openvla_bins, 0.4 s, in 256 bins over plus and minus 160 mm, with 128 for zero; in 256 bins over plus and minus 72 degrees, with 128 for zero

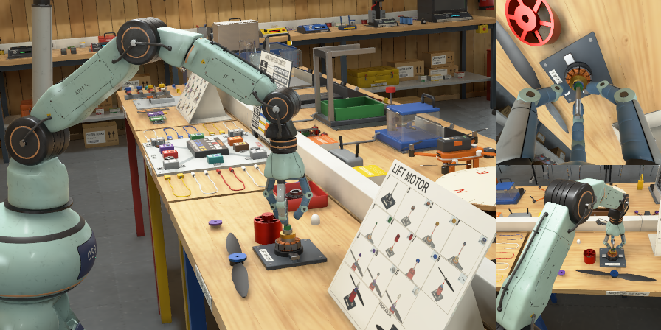R 88 113 1806, 6 97 25, 71 13 -69, 32, tips 0 -25 146, 21 11 146, -21 12 147. Base. Camera 662, -6 -97 -25

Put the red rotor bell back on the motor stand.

124 76 117 128 128 128 154 128 118 128 137 133 128 118 133 128 128 128 128
